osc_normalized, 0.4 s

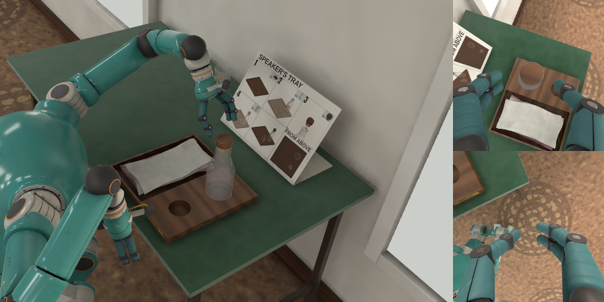R 309 -351 218, 20 4 -98, 16 -99 -1, 26, tips 0 -22 146, 12 21 147, -12 21 147. L 566 57 277, 36 -34 -87, -69 -73 0, 85, tips 0 52 146, 12 -50 147, -12 -51 147. Base. Camera 355 -1159 1208, 15 75 -64, 99 -12 9

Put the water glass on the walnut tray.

[0.000, 0.000, 0.000, 0.000, 0.000, 0.000, 0.59, 0.000, 0.000, 0.000, 0.000, 0.000, 0.000, 0.000, 0.000, 0.000, 0.017, 0.522, 0.005, -0.005, -0.004, 0.341, -0.52, 0.000, 0.000, 0.000, 0.000, 0.000, 0.000, 0.000, 0.000, 0.000, 0.000, 0.000, 0.000]
